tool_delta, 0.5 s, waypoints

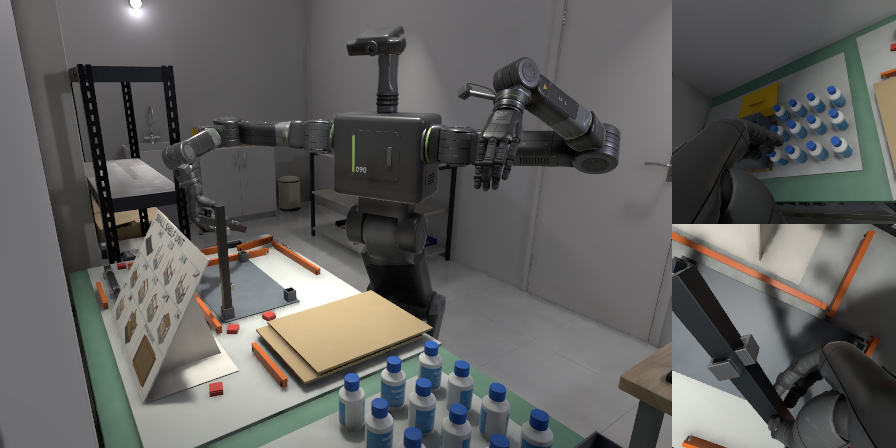R -337 394 1275, 79 57 21, -52 82 -25, 13, tips 14 37 123, 24 66 126, 5 65 125, -10 40 58, -21 38 54. L 312 190 916, 0 100 0, 51 0 86, 96, tips 15 12 123, 21 -106 124, 4 -106 125, -13 -107 122, -28 -104 102. Base. Camera 598, 0 30 95, 100 0 0

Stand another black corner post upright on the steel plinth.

R599445556522489431487t503514495i498489497m500496499r500500500l501500500 L500500501500500500500 B500500500
